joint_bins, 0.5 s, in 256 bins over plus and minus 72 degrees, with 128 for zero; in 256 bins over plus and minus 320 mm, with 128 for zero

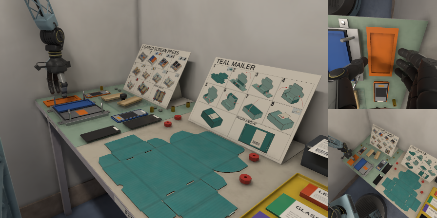R joints 14 60 -6 97 14 24 -51, 701 -215 57, 1 0 -100, 93 36 1, 75, tips 0 -50 176, 30 48 178, 0 48 178, -30 47 178. Torso joints 687. Base. Camera -603 -370 435, 89 -28 -37, -29 -96 1

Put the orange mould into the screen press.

128 130 128 127 128 127 128 125 128 128 128 128 128 128 128 128 128 128 128 128 128 128 128 128
